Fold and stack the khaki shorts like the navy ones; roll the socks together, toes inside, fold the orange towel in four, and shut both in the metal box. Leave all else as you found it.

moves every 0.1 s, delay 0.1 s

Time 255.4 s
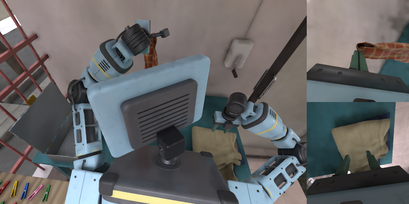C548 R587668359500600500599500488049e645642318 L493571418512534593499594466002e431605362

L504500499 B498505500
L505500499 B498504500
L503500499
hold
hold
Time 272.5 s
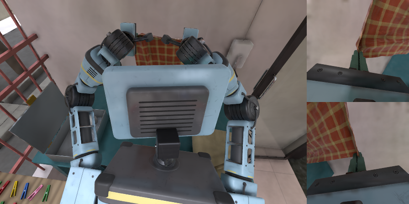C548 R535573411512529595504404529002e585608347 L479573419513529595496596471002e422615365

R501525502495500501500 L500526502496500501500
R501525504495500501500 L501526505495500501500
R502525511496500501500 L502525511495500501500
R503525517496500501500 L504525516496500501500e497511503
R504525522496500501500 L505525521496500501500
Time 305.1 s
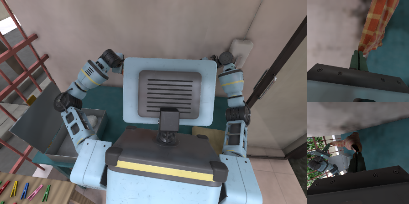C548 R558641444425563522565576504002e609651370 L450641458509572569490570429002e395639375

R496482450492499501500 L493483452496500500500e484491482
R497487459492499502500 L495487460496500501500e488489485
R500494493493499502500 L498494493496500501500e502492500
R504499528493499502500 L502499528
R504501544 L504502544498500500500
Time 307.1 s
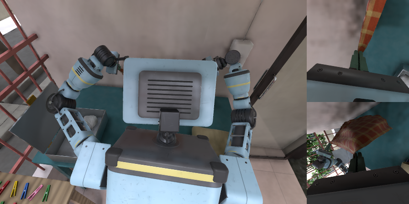C548 R556633427422562511561579492002e615651367 L448633441508576565490565425002e390634370

R501500506 L501501506
R500500509 L501501509
hold
hold
hold
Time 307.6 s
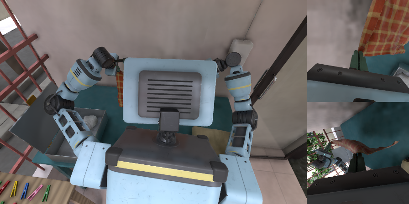C548 R556633425422562510561579492002e616652366 L447633439509577564490564424002e390635370

hold
hold
hold
hold
hold
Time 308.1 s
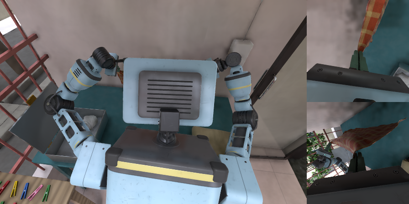C548 R556633425422562510561579492002e616652366 L447633439509576564490565424002e390635370

hold
hold
hold
hold
hold
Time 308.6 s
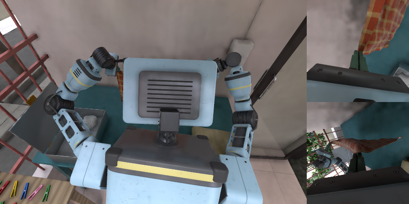C548 R556633425422562510561579492002e616652366 L447633439509576564490565424002e390635370

hold
hold
hold
hold
hold
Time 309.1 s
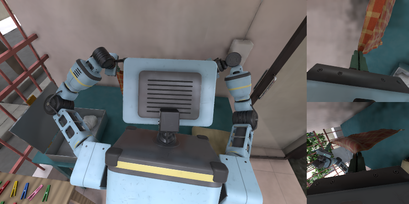C548 R556633425422562510561579492002e616652366 L447633439509576564490565424002e390635370

hold
hold
hold
hold
hold
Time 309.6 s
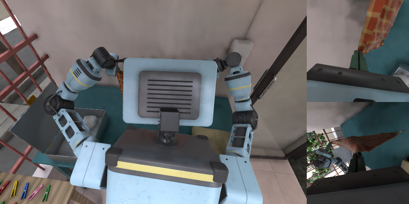C548 R556633425422562510561579492002e616652366 L447633439509576564490565424002e390635370

hold
hold
hold
hold
hold
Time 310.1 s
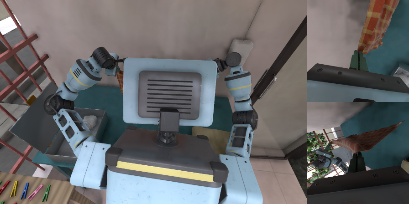C548 R556633425422562510561579492002e616652366 L447633439509576564490565424002e390635370

hold
hold
hold
hold
hold
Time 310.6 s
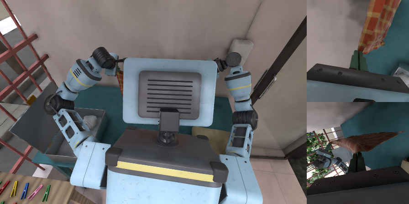C548 R556633425422562510561579492002e616652366 L447633439509576564490565424002e390635370

hold
hold
hold
hold
hold
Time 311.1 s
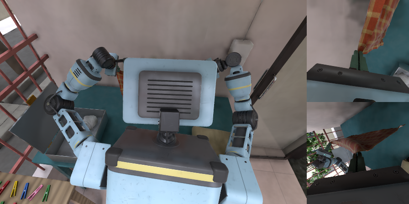C548 R556633425422562510561579492002e616652366 L447633439509576564490565424002e390635370

hold
hold
hold
hold
hold
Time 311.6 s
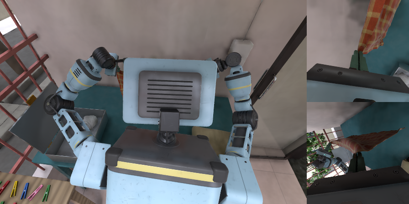C548 R556633425422562510561579492002e616652366 L447633439509576564490565424002e390635370

hold
hold
hold
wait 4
R500501499499500500500 L500500498
R499502492498500500500 L499502492499500500500
